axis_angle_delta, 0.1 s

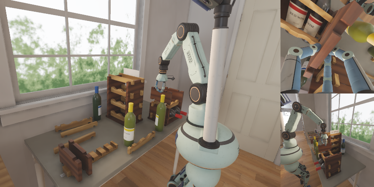R 329 -343 293, -1 -2 -100, 22 98 -2, 11, tips 0 -24 146, 3 6 146, -8 6 143. Base. Camera -43 894 663, 39 -87 -30, -90 -43 7

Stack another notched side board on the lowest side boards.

position: 0.1 -0.1 -0.3; rotation: -0.89 -0.46 -0.02 0.4; gripper: 0.0; thumb: -0.1 2.1 -1.0; index: -1.5 -2.1 -1.6; middle: 1.4 -1.0 -1.0
base: 0.0 0.0 0.0
